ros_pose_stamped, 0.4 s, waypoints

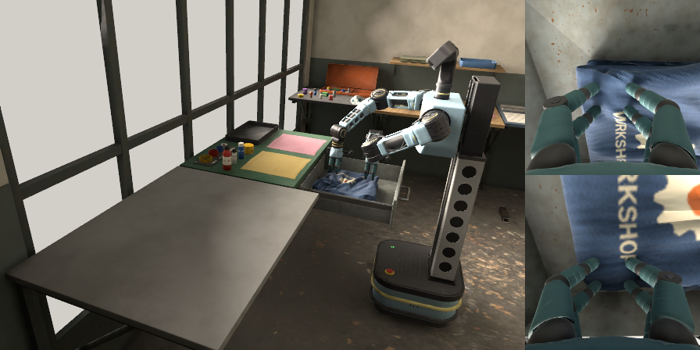R 507 -134 651, 0 0 -100, 4 100 0, 34, tips 19 -25 131, 19 25 131, -19 25 131, -19 -25 131. L 315 -126 651, -1 0 -100, 4 100 0, 34, tips 19 25 131, 19 -25 131, -19 -25 131, -19 25 131. Base. Camera 209 1934 1512, 30 -86 -40, -94 -34 3
right_pose: {position: {x: 0.5068, y: -0.1340, z: 0.6513}, orientation: {x: 0.021, y: 1.000, z: 0.001, w: 0.000}}
right_gripper: {position: 0.0343}
right_thumb: {thumb_x: 0.0186, thumb_y: -0.0254, thumb_z: 0.1315}
right_index: {index_x: 0.0186, index_y: 0.0251, index_z: 0.1310}
right_middle: {middle_x: -0.0186, middle_y: 0.0251, middle_z: 0.1314}
right_ring: {ring_x: -0.0186, ring_y: -0.0248, ring_z: 0.1311}
left_pose: {position: {x: 0.3149, y: -0.1256, z: 0.6509}, orientation: {x: -0.021, y: -1.000, z: 0.000, w: 0.003}}
left_gripper: {position: 0.0335}
left_thumb: {thumb_x: 0.0186, thumb_y: 0.0249, thumb_z: 0.1312}
left_index: {index_x: 0.0186, index_y: -0.0248, index_z: 0.1310}
left_middle: {middle_x: -0.0186, middle_y: -0.0248, middle_z: 0.1308}
left_ring: {ring_x: -0.0186, ring_y: 0.0251, ring_z: 0.1313}
base: {forward: 0.0000, left: 0.0000, turn_left: 0.000}

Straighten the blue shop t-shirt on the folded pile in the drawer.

right_pose: {position: {x: 0.5083, y: -0.1423, z: 0.6438}, orientation: {x: 0.020, y: 1.000, z: 0.001, w: 0.001}}
right_gripper: {position: 0.0339}
right_thumb: {thumb_x: 0.0186, thumb_y: -0.0255, thumb_z: 0.1314}
right_index: {index_x: 0.0186, index_y: 0.0246, index_z: 0.1309}
right_ring: {ring_x: -0.0186, ring_y: -0.0255, ring_z: 0.1311}
left_pose: {position: {x: 0.3124, y: -0.1339, z: 0.6437}, orientation: {x: -0.021, y: -1.000, z: 0.001, w: 0.003}}
left_gripper: {position: 0.0343}
left_thumb: {thumb_x: 0.0186, thumb_y: 0.0248, thumb_z: 0.1312}
left_index: {index_x: 0.0186, index_y: -0.0249, index_z: 0.1315}
left_ring: {ring_x: -0.0186, ring_y: 0.0254, ring_z: 0.1314}
base: {forward: 0.0000, left: 0.0002, turn_left: 0.000}
